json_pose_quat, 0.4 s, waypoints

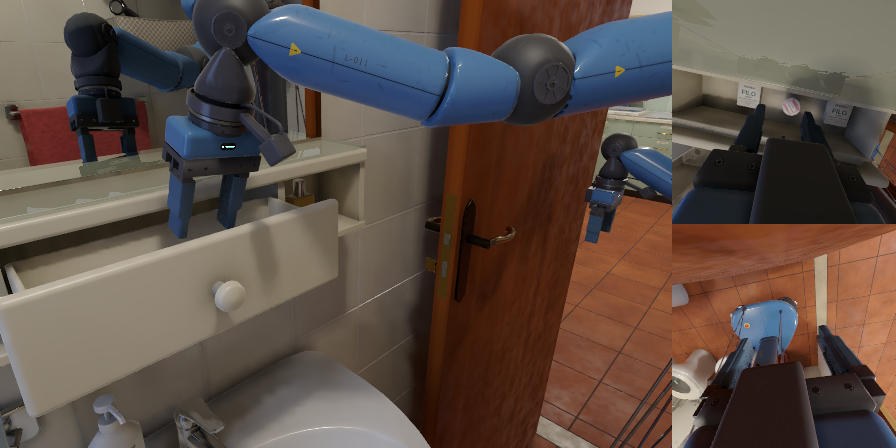R 346 -216 1011, 0 0 -100, 0 -100 0, 94. L 530 790 1263, 28 11 -95, 2 -99 -11, 52. Camera 69 1012 1450, 67 -65 -37, -69 -72 0
{"right": {"position": [0.346, -0.216, 1.011], "rotation": [0.000, 1.000, 0.000, 0.001], "gripper": 0.094}, "left": {"position": [0.530, 0.790, 1.263], "rotation": [0.056, -0.988, 0.000, -0.143], "gripper": 0.052}}

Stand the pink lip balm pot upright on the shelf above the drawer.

{"right": {"position": [0.346, -0.216, 1.010]}, "left": {"position": [0.533, 0.781, 1.192], "rotation": [0.058, -0.991, -0.040, -0.111]}}
